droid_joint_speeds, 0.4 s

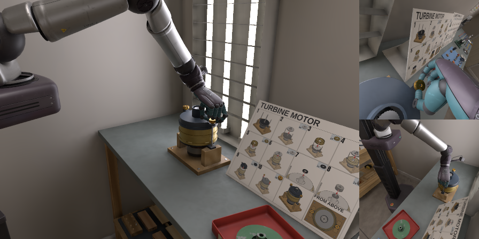R joints 38 74 40 74 86 -65 -58, 615 -252 187, 0 0 -100, 9 -100 0, 11, tips 13 28 107, 18 63 109, 6 45 63, -10 43 56, -22 42 51. Torso joints 902. Base. Camera -192 -754 572, 72 59 -37, 63 -78 -1

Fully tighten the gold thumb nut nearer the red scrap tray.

[0.00, -0.01, 0.00, 0.00, 0.01, 0.00, -0.01, 0.86, -0.016, -0.056, 0.026, -0.014, 0.069, 0.043, 0.000, 0.000, 0.000, 0.000, 0.000, 0.000, 0.000, 0.000, 0.000, 0.000, 0.000, 0.000, 0.000]
